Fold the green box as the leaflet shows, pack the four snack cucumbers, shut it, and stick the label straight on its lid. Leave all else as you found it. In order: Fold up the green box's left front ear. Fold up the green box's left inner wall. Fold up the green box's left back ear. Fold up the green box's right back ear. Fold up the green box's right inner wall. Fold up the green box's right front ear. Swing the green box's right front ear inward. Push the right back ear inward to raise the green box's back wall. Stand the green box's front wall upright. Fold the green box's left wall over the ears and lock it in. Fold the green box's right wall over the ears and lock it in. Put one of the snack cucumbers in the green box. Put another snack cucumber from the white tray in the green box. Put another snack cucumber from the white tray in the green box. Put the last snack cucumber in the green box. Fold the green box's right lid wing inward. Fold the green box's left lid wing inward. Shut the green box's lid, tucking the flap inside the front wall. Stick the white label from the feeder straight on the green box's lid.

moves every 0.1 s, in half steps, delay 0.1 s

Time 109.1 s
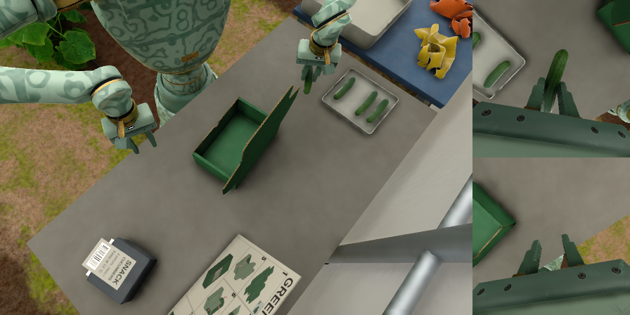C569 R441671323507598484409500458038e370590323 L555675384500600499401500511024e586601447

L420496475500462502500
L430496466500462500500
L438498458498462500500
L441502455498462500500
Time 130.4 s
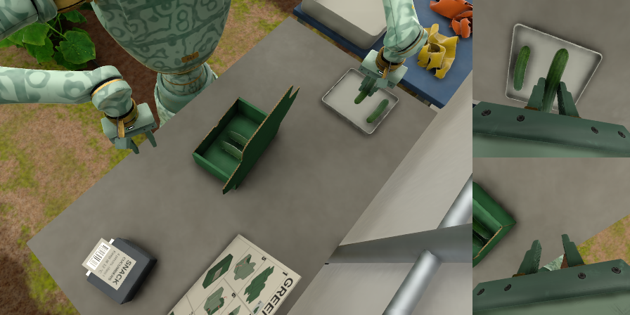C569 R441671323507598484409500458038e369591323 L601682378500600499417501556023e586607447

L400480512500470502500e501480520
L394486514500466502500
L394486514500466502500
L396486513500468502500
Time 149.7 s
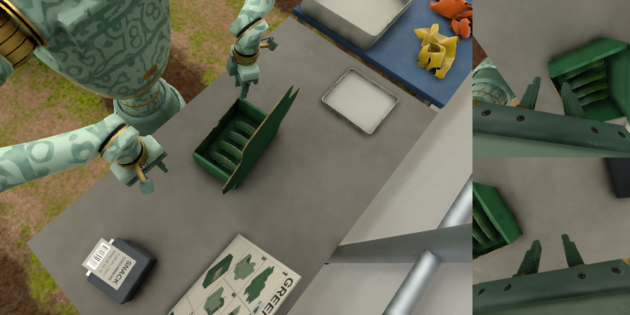C569 R453670301510599503424510435038e383592275 L507676370491599488537492408038e531593440

R528494479527526502500 L539506468498468507500
R529492476527526502500 L535522473499480504500
R529494476528526503500 L528538479500492502500
R529492476528526503500 L516538488
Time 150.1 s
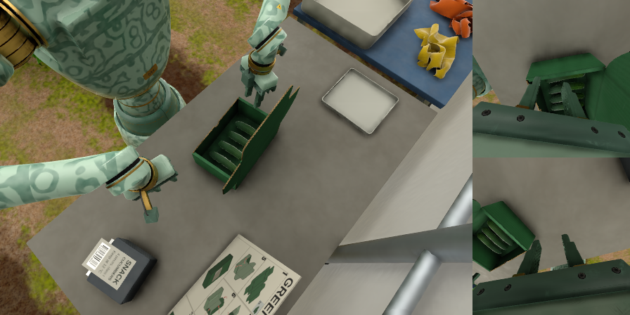C569 R459669296510597522413520455038e385593275 L515680364489598486554494416038e531597436

R528492479527526502500 L505528497
R528492479527526502500 L500514502498500499500
R531492476527526502500 L499512502
R533492473527526502500e522522499
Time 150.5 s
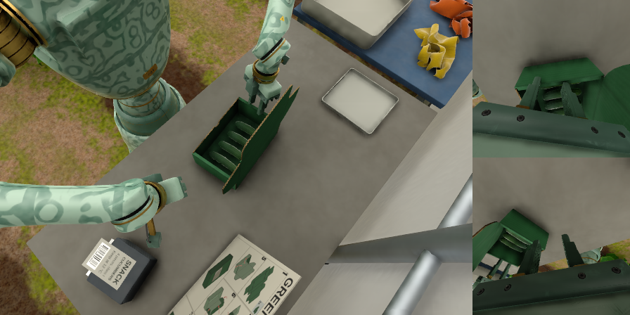C569 R466667292514591540405524478038e389596275 L516684362489598485555493417037e531599436

R531492476528526503500e520530499
R531492474528526503500e518538500
R533492475525524502500e521540501
R535492477525526502500e523538503
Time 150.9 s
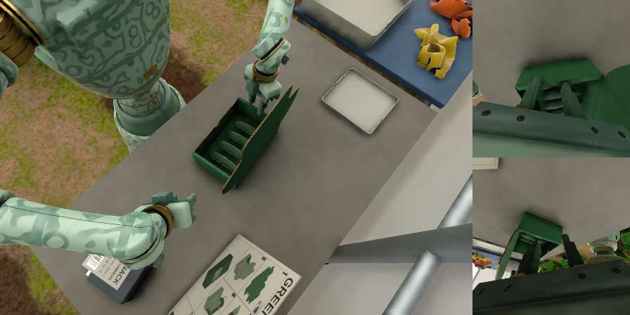C569 R472666287520582553403524500038e393602275 L516684362489598485555493417037e531599436

R538490480527526502500e526540504
R543490483527526502500e531550507
R546490485526526504500e533556510
R546490485526526504500e537554516
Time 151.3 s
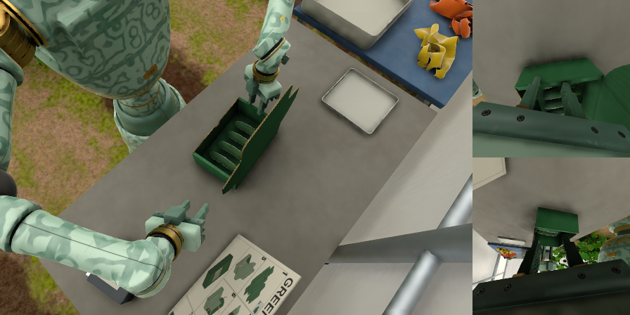C569 R481664283530571564405519523038e399611276 L516684362489598485555493417037e531599436

R546492485527526502500e539546517
R548490484527526502500e542538521
R548490486527526502500e545530522
R546492493523524503500e540522519
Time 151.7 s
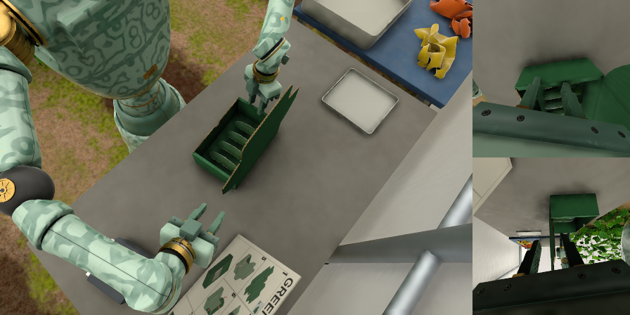C569 R491662279541557571411509544038e408622280 L516684362489598485555493417037e531599436

R545494505519520503500e531518517
R543496531511512501500e511524512
R537498551e495528505
R522498538e492520502
